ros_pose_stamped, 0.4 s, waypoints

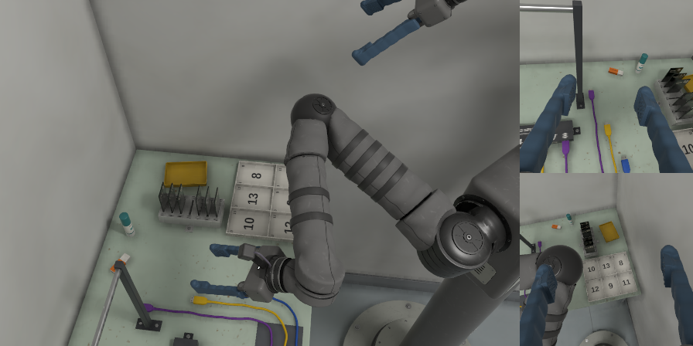R 399 193 655, 59 43 -68, 66 -75 9, 124. L 307 635 328, 73 47 -49, 53 -85 -2, 71. Camera -121 816 1246, 49 -35 -80, -59 -81 0
right_pose: {position: {x: 0.3986, y: 0.1935, z: 0.6550}, orientation: {x: -0.851, y: -0.342, z: -0.385, w: 0.101}}
right_gripper: {position: 0.1240}
left_pose: {position: {x: 0.3069, y: 0.6345, z: 0.3279}, orientation: {x: -0.831, y: -0.236, z: -0.483, w: 0.146}}
left_gripper: {position: 0.0713}

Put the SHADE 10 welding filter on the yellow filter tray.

right_pose: {position: {x: 0.3832, y: 0.2167, z: 0.7183}, orientation: {x: -0.869, y: -0.283, z: -0.390, w: 0.108}}
left_pose: {position: {x: 0.3070, y: 0.6346, z: 0.3279}, orientation: {x: -0.831, y: -0.235, z: -0.483, w: 0.146}}
